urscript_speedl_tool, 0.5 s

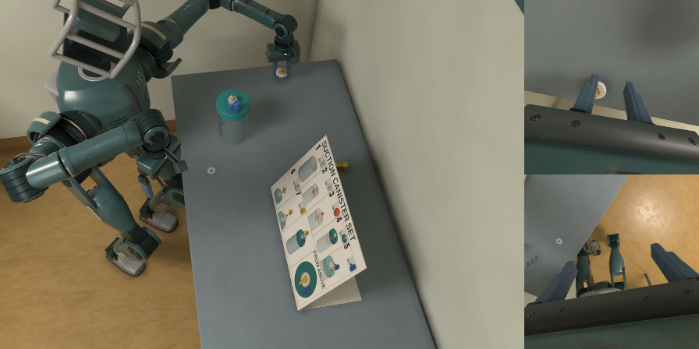R -207 1154 723, 0 100 0, -50 0 -87, 110. L 124 1408 1340, -1 100 0, -98 -1 -22, 38. Base. Camera 1502, 3 84 54, 100 -4 0

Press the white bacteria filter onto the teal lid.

speedl(in_tool([0.000, 0.000, 0.000, 0.00, 0.00, 0.00]), a=5) # right
rq_move(0) # right
speedl(in_tool([-0.094, -0.044, 0.026, 0.00, 0.00, -0.34]), a=5) # left
rq_move(167) # left
set_base([0.000, 0.000, 0.000])
